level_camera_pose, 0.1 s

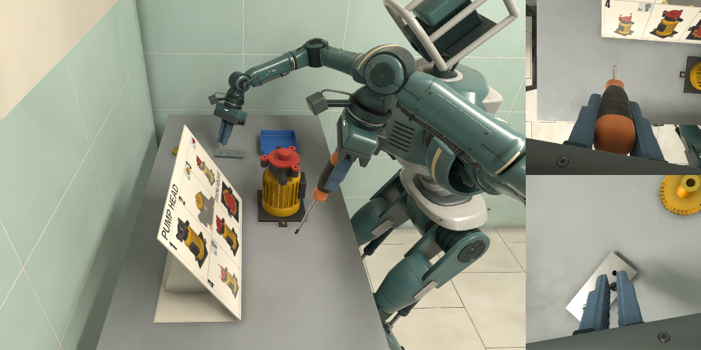R -120 754 1221, -27 90 -33, -74 2 67, 9. L 132 425 572, -27 96 3, 13 0 99, 29. Base. Camera 808, 2 59 80, 100 -3 0
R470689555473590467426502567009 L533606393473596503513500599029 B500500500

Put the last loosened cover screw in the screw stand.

R470689555473590467425501567000 L533606393473596503513500599000
